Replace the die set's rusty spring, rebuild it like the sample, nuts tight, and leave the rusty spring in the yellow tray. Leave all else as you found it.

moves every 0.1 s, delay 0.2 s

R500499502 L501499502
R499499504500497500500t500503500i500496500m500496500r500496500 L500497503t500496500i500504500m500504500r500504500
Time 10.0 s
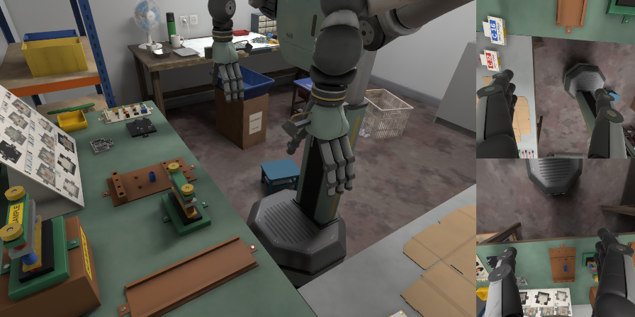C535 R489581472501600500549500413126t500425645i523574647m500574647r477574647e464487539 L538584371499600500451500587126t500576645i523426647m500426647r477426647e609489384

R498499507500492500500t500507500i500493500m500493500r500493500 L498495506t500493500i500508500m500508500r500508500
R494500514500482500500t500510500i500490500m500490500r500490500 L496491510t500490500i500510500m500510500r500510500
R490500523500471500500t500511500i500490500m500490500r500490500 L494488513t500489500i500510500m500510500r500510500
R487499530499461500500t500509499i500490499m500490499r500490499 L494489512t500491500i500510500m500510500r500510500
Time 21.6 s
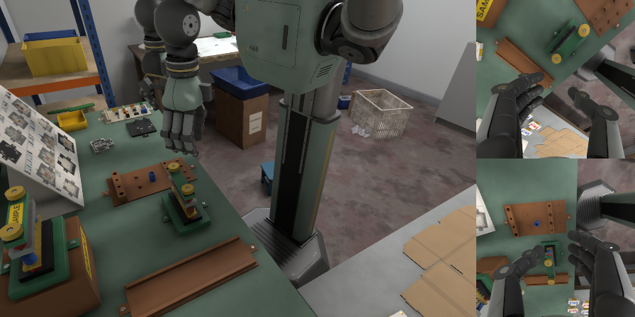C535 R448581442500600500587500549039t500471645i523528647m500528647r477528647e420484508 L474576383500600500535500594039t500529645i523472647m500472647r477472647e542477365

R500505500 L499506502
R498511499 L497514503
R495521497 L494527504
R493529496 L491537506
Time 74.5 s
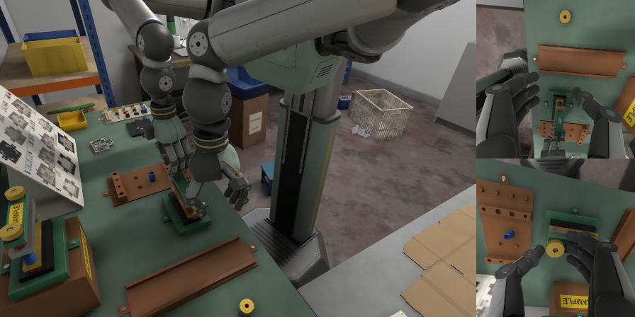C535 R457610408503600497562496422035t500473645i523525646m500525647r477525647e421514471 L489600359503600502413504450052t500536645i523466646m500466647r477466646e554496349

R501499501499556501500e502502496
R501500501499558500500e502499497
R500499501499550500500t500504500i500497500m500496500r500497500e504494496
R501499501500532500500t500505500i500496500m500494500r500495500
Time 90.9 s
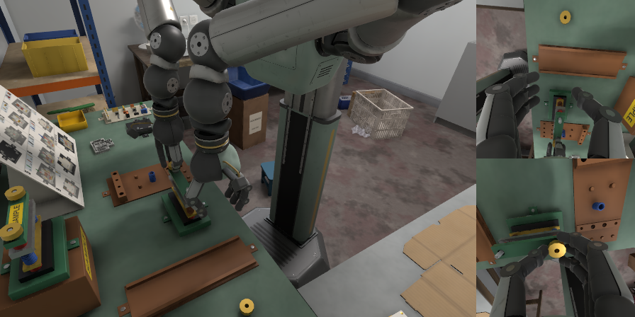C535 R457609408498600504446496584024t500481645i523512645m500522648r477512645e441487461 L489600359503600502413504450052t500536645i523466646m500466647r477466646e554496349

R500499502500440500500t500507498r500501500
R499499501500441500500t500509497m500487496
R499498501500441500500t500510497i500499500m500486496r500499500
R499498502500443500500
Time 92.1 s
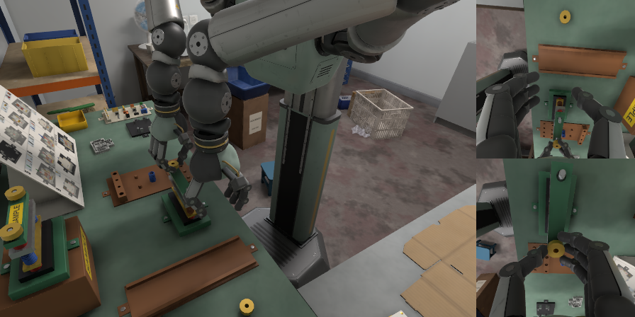C535 R457608408497600498422497437024t500479645i523512645m500520648r477513645e449479461 L489600359503600502413504451052t500536645i523466646m500466647r477466646e554496349

R500488501t500512496i500499500m500487496r500498500
R501491501t500512496i500498499m500486495r500498499
R501494501
R500497501t500510497i500499500m500487496r500499500
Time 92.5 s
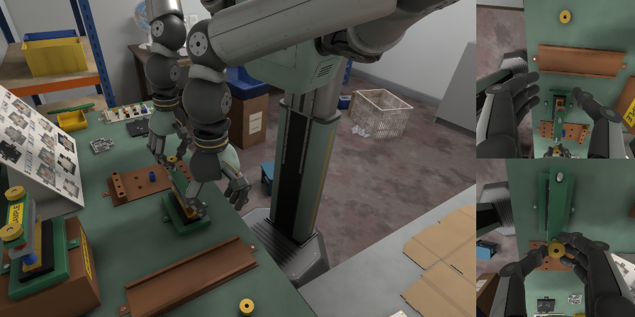C535 R456604408497600498422496438023t500480645i523512645m500521648r477513645e450476463 L489600359503600502413504451052t500536645i523466646m500466647r477466646e554496349

hold
Rt500508498i500501501r500501501
Rt500506498m500487496
R498499506499502500500t500505498i500502500m500488496r500502500
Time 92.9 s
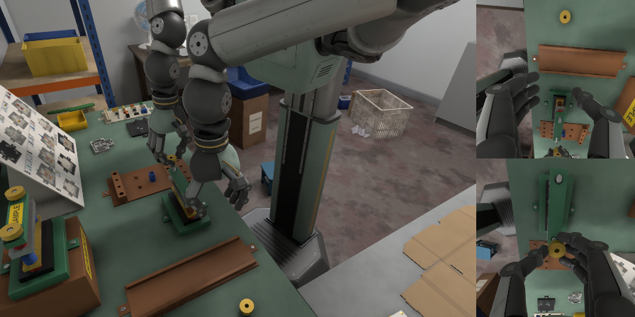C535 R457604408497600498422496438023t500481645i523511645m500522648r477512645e450476464 L489600359503600502413504451052t500536645i523466646m500466647r477466646e554496349

R496500511499504500500t500504499i500502501m500489497 L500499502
R490501522500509500500t500504499i500502501r500502501e485502512 L497499506
R485502532500514500500t500506498m500487496e470507522 L493499511
R479503542500518500500t500507498i500499500r500500501e454516535 L485500521499500500500
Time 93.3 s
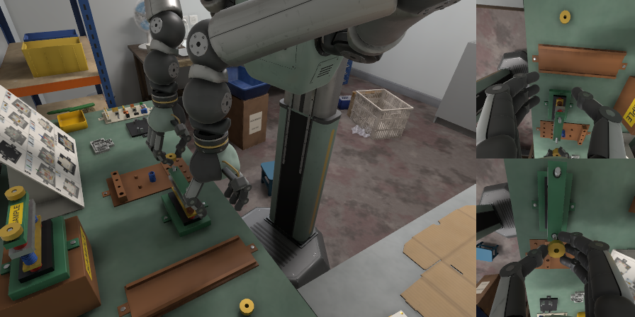C535 R455604411497600497419496441024t500480645i523513645m500521648r477513645e449475465 L489600359503600502413504450052t500536645i523466646m500466647r477466646e554496349

R475504550500521500500m500489497e446525546 L477500532499500501500
R474504553500522500500t500506498i500500499r500500499e447533553 L471501542499500501500
R474504553500523500500t500505499i500501500m500490497r500501500e452538558 L467500547499500501500
R475504552501523500500t500504499i500502500m500491497e462537559 L467501548499500501500
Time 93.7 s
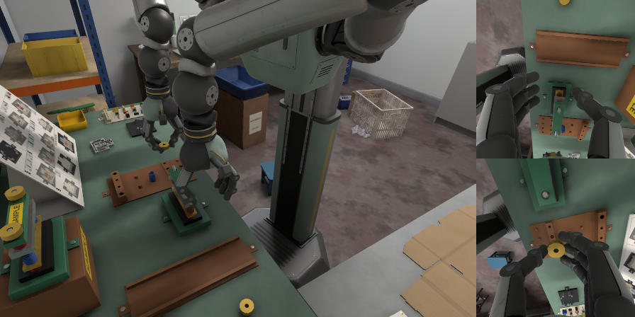C535 R446605429496600498406496467024t500479645i523513646m500521648r477514646e431481481 L481600369502600501413503450052t500536645i523466646m500466647r477466646e547495351

R475504552501523500500t500505498m500490496e472534560 L468501547
R476508550501522501500t500506498m500490497e480532558 L473506540500500502500
R478514546500520501500t500507498i500499500m500490497e487532553 L479513531
R484527535500516500500t500509497m500489496r500499499e491535537 L488523518
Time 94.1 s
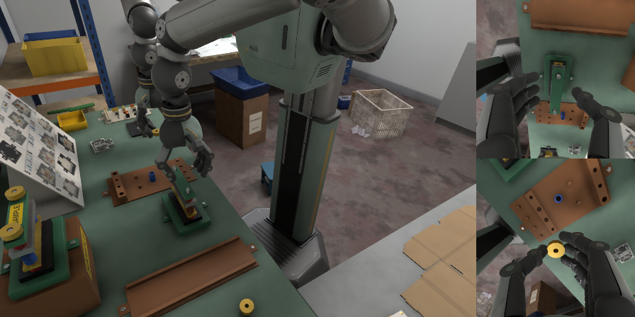C535 R434607452496600500400496501024t500479646i523515646m500520648r477515646e414497508 L466601390501600500413501450052t500536645i523466646m500466647r477466646e528496360

R489539523501511500500t500510496i500497499m500488496r500498499e491539520 L495530507
R494544512501506501500 L500532500
R499543504t500510497m500487496e494534496 L501530499
R502536500t500510497m500486496r500498500e496531493 L502523499
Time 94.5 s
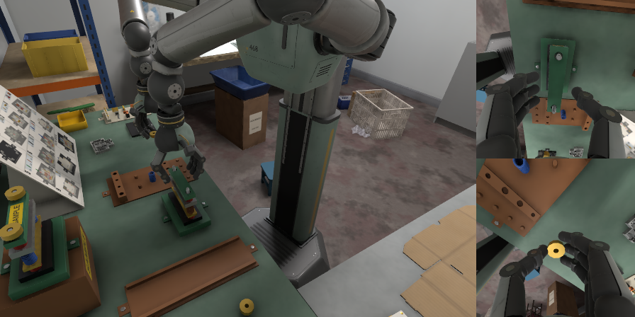C535 R427621466497600501403496522023t500480645i523513645m500521648r477514645e409512526 L461612397500600500413500450052t500536645i523466646m500466647r477466646e518502365

R502527500t500511497i500499500 L502514501
R502518501t500510497m500485495 L502506501
R501513501t500508497m500487496
R501509500t500506498i500501500m500488496r500501500
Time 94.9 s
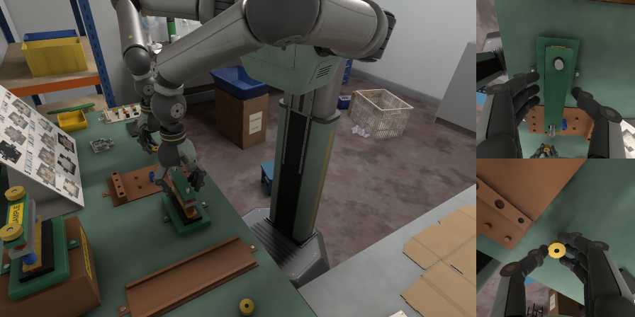C535 R427636466496600501403496523023t500481645i523512645m500522648r477512645e407525524 L461621397500600500413500450052t500536645i523466646m500466647r477466646e516509364

R501507499t500504499i500502501r500502501
R501503499t500503499i500503501m500489497r500503501
Ri500502501r500502500
Rt500504499
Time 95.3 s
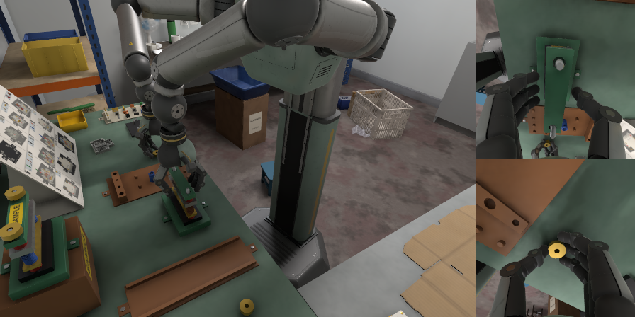C535 R427640466496600501403496523023t500481645i523512645m500522648r477513646e407527523 L461621397500600500413500450052t500536645i523466646m500466647r477466646e516509364

Rt500505499m500487496
Rt500508498i500498499m500485495r500499499
Rt500509497r500498499
Ri500497499m500484495
Rt500510497r500498500 L501499499
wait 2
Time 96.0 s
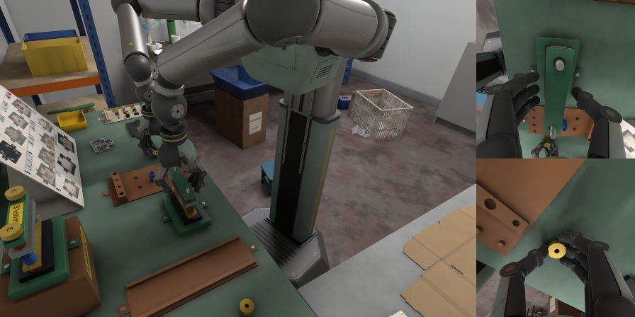C535 R427640466496600501403496523023t500481644i523512645m500521648r477513645e407528523 L461621397500600500413500450052t500536645i523466646m500466647r477466646e516509364

Rt500509498m500486496
Rt500508498i500501500
Rt500505499m500492498 Lt500497500i500502500m500503500r500502500
Rt500501500i500501500m500498500 Lt500493500i500506500m500506500r500506500
Rt500499500m500500499r500501500 Lt500490500i500509500m500509500r500509500
R502500500m500500499 Lt500488500i500511500m500511500r500511500
Rt500498500i500501500m500500499r500502500 Lt500488500i500512500m500512500r500511500
Ri500502500r500502500 Lt500488500i500511500m500512500r500511500
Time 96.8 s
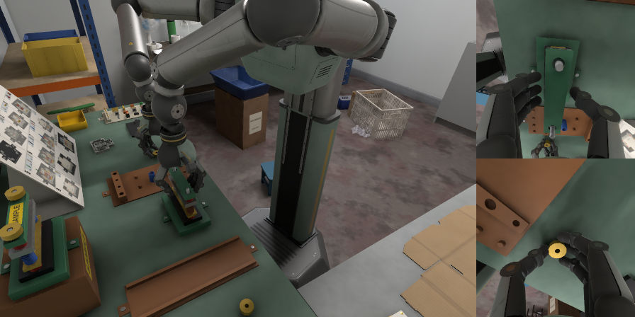C535 R427640466496600501403496523025t500481645i523512645m500523648r477512645e407528523 L461621397500600500413500450043t500531645i523470646m500471647r477471646e516509364

R502498500t500496500i500503500m500501500r500503500 Lt500494497i500502499m500502499r500502499
R502493500t500492501i500508501m500504500r500508501 Lt500479490i500509496m500509496r500509496
R501485500500503500500t500489500i500513501m500506499r500512501 Lt500465480i500516493m500517492r500516493
R501478500500511500500t500493500i500512501m500504499r500511501 Lt500464478i500519492m500520491r500520492
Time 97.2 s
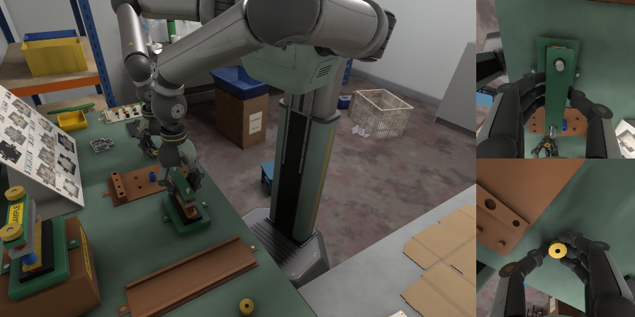C535 R427640466496600501403496523028t500480644i523513645m500525648r477514645e407527523 L461621397500600500413500450028t500524646i523478647m500478648r477478647e516509364

R501474500500523500500t500496500m500501499r500508501 Lt500464479i500522492m500523491r500522492
R501470499500536500500i500504501m500499500e501485503
R502468499500545500500e502484500
R504466496500550500500m500499500
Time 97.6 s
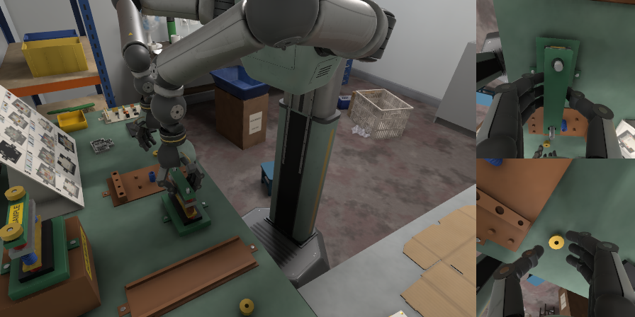C535 R427632466496600501409496540040t500471645i523526646m500529647r477525646e407524525 L461621397500600500413500450025t500521644i523478646m500478646r477478646e516510364

R506467493500553500500t500502500i500499500m500497500r500499500e502485495
R509468488500554500500t500504500i500498500r500498500e503477487
R513471482501554500500t500501500i500499500m500499500r500499500e502478480
R518474475500554500500i500499500m500499500e505476470
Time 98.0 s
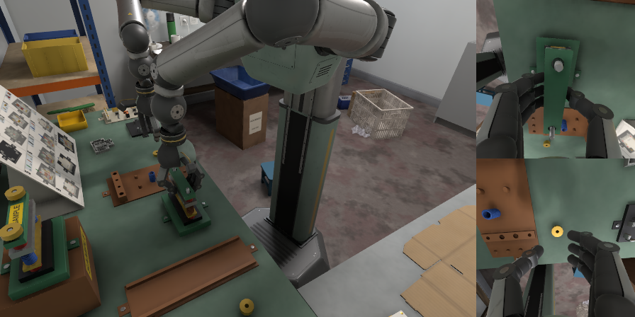C535 R428618465498600503458496591039t500471645i523527647m500528647r477527646e408517526 L461621397500600500413500450025t500521644i523478646m500478646r477478646e516509364

R521477469500552500500e505478467
R524479466500551500500e505485464
R524483467500546500500e504492467
R520486472500539500500e508486470
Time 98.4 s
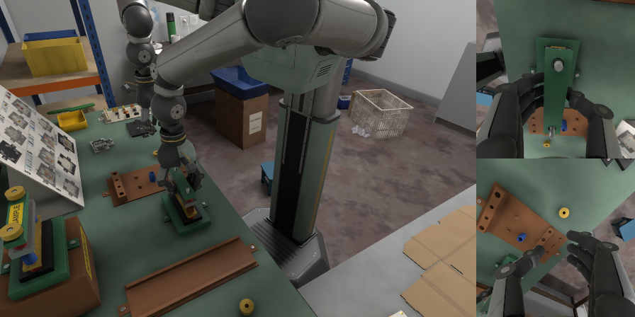C535 R434606454501600504537496593036t500473645i523526647m500526647r477526646e410506515 L461621397500600500413500450025t500521644i523478646m500478646r477478646e516509364

R515489479500530500500e508486478
R511492487499519500500e505493487
R507496493499511500500
hold
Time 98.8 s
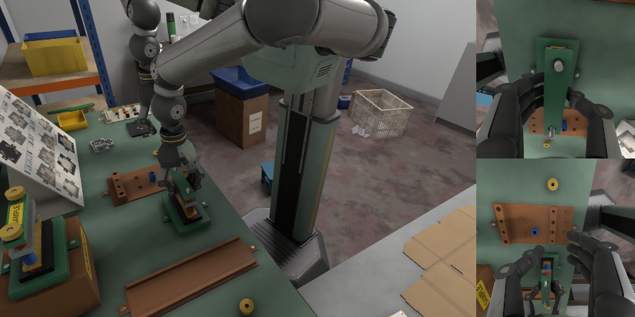C535 R443600442503600503582496557036t500472645i523526647m500526647r477526646e413500502 L461621397500600500413500450025t500521644i523478646m500478646r477478646e515509364

R501499500
hold
hold
hold
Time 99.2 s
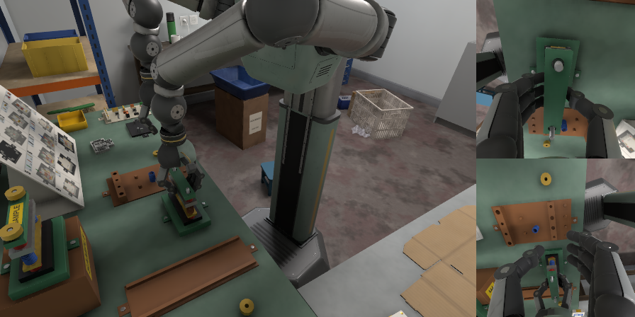C535 R444599440504600502587496548036t500472645i523526647m500526647r477526646e413500501 L461621397500600500413500450025t500521644i523478646m500478646r477478646e516509364

hold
R502499500
R503499499 L502497501
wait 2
R501499501
hold
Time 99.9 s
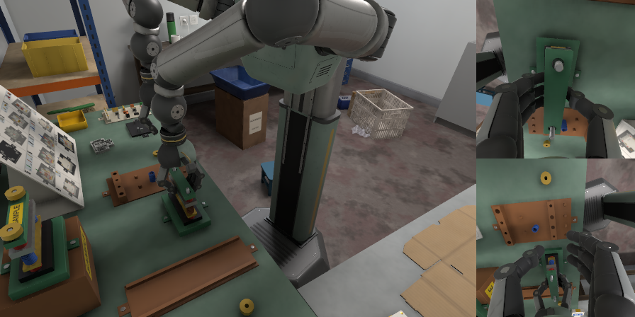C535 R445599439504600502587496549036t500472645i523526647m500526647r477526646e414500501 L461621397500600500413500450025t500521644i523478646m500478646r477478646e516509364

L501494501
L502489501
L502484501
R502499501 L502482501
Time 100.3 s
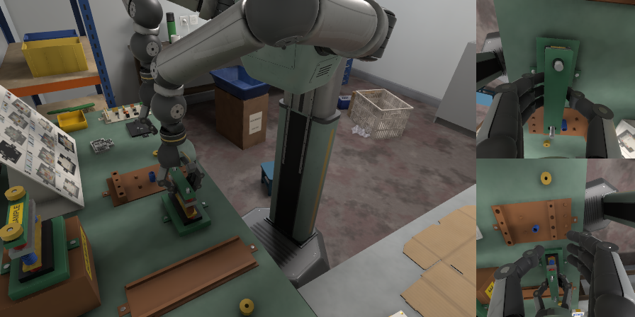C535 R444599440504600502587496549036t500472645i523526647m500526647r477526646e413500501 L461620397500600500413500450025t500521644i523478646m500478646r477478646e516509364

L501476501t500465481r500523492
L501466501
L502460500
L502460500
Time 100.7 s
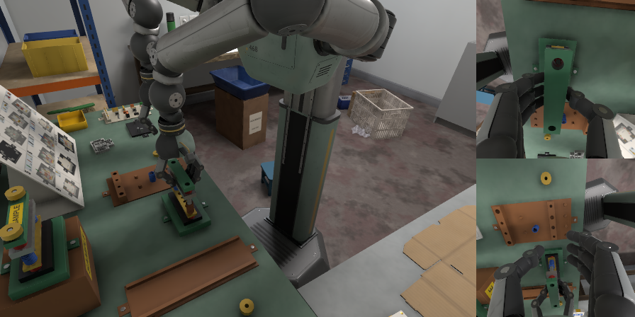C535 R444599440504600502587496549036t500472645i523526647m500526647r477526646e413500501 L461613397500600500413500450025t500521644i523478646m500478646r477478646e517505364

L504465494
L508470487e516482498
R503500496 L516479474e523487491
R507499489 L523489463e529495484
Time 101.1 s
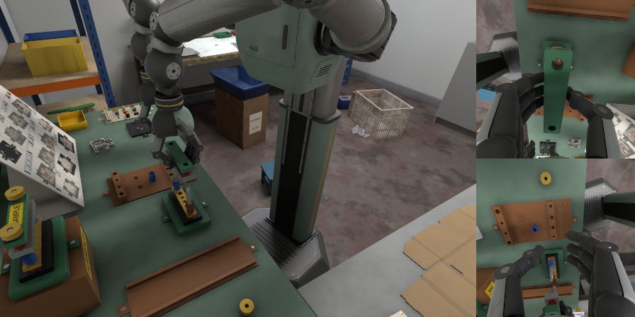C535 R444599440504600502587496549036t500472645i523526647m500526647r477526646e413500501 L462597395500600500413500450025t500521644i523478646m500478646r477478646e523496364

R513500477 L528495454e534499481
R517501466500500501500 L530497451e536500482
R521501457 L531497450e536501484
R524501450499500502500 L530497452e534502487
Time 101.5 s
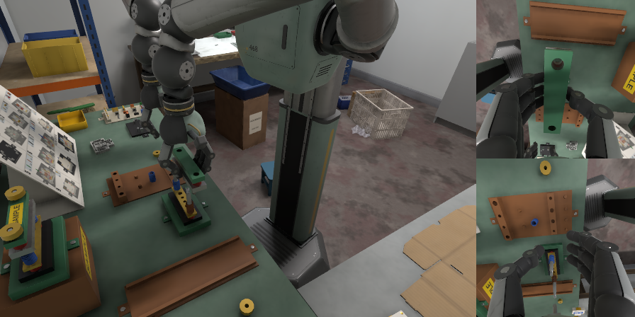C535 R448600432504600502587496549036t500472645i523526647m500526647r477526646e415500495 L472594378500600500413500450025t500521644i523478646m500478646r477478646e535493357

R526501448 L528496455e531502490
R526501449499500501500 L526496459e526503492
R524501450498500501500 L521496467e519502495
R522502454 L517496474e513502497
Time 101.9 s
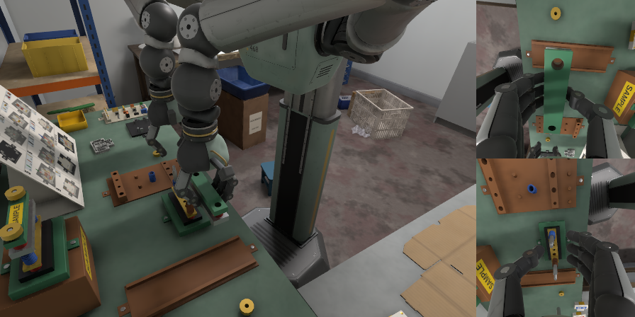C535 R458600410502600502587498549036t500472645i523526647m500526647r477526646e424500473 L484594356500600501413500450025t500521644i523478646m500478646r477478646e552494351

R518501462499500501500 L510495483i500523491r500523490e508502498
R515500470 L506496491e502501499
R510500481 L503496497e498501500
R505499490 Le497500501
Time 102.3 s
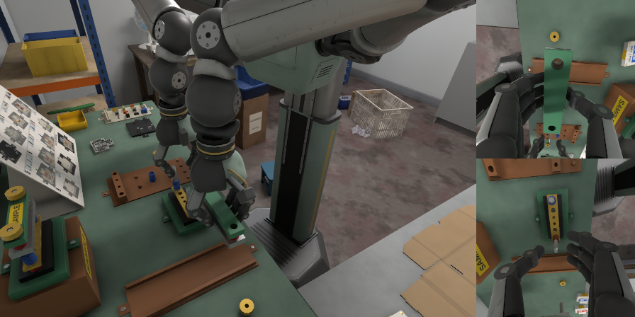C535 R467601390500600501587499549036t500472645i523526647m500526647r477526646e437503455 L491594345500600500413500451025t500521644i523478646m500478646r477478646e560495348

R503499496
hold
R501499501499500500500
hold
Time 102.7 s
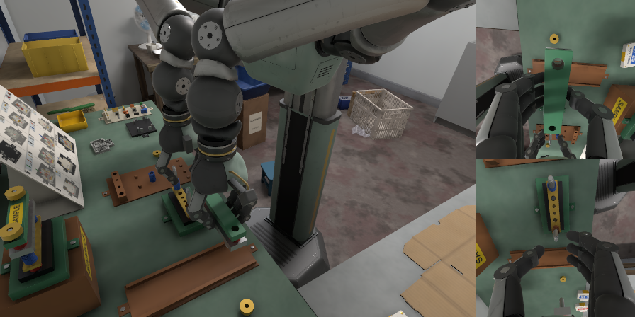C535 R469602385500600501587499549036t500472645i523526647m500526647r477526646e442504450 L491594344500600500413500451025t500521644i523478646m500478646r477478646e561495348

R500499502
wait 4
R500499503 L500497502
R499499503 L500497503
R499499503
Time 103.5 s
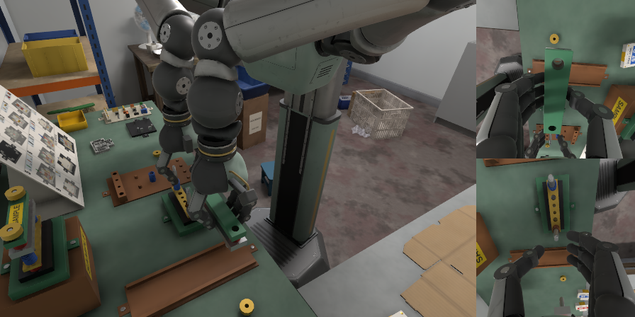C535 R469602385500600500587500549036t500472645i523526647m500526647r477526646e442504450 L491594344500600500413500450025t500521644i523478646m500478646r477478646e561495348

L500496503
hold
L500496502
hold
